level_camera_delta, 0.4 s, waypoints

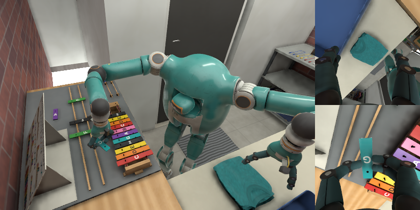R -210 717 541, -12 99 3, 58 4 81, 18, tips 0 -19 130, 12 16 131, -12 16 131. L 427 566 339, 0 100 0, -85 0 53, 126, tips 0 75 145, 12 -74 147, -12 -74 147. Base. Camera 1646, 5 65 76, 100 -8 0

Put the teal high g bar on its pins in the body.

R504500566498559496485t500509495i500492497m500494497 L500500500500500500500 B500500500
